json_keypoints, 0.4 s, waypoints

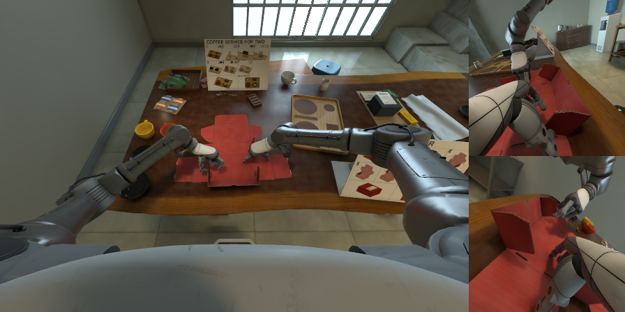R 568 -111 14, 1 0 -100, -3 100 0, 74, tips 9 -11 133, 16 113 133, 7 47 80, -11 44 71. L 492 103 54, -38 -11 -92, -21 98 -3, 26, tips 15 -21 122, 17 -80 123, 7 -47 80, -11 -44 71. Base. Head 0 57. Camera 122 1 757, 54 0 -84, 0 -100 0
{"right": {"points": [567.1, -111.3, 133.7, 569.5, -158.1, 13.6, 566.4, -63.8, 13.8], "thumb": [8.7, -10.7, 132.9], "index": [16.4, 113.1, 133.4], "middle": [6.9, 46.7, 79.7], "ring": [-10.7, 43.9, 71.1]}, "left": {"points": [537.6, 116.0, 164.6, 487.1, 125.2, 53.7, 496.7, 80.4, 55.1], "thumb": [14.9, -21.3, 122.4], "index": [16.9, -79.9, 123.0], "middle": [6.6, -46.9, 80.2], "ring": [-10.6, -43.6, 71.3]}, "base": [0.0, 0.0, 0.000], "head": [0.000, 0.998]}

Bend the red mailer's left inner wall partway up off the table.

{"right": {"points": [567.2, -111.9, 125.3, 568.7, -151.5, 5.3, 565.9, -72.5, 5.3], "thumb": [9.7, -3.7, 134.8], "index": [16.3, 100.6, 137.1], "middle": [6.1, 46.7, 79.9], "ring": [-10.7, 44.1, 71.2]}, "left": {"points": [574.6, 130.7, 159.0, 541.2, 143.9, 42.2, 551.8, 99.2, 43.1], "thumb": [15.0, -22.0, 122.7], "index": [16.9, -80.0, 123.1], "middle": [6.6, -47.0, 80.4], "ring": [-10.6, -43.6, 71.5]}, "base": [0.0, 0.1, 0.000], "head": [0.002, 0.997]}
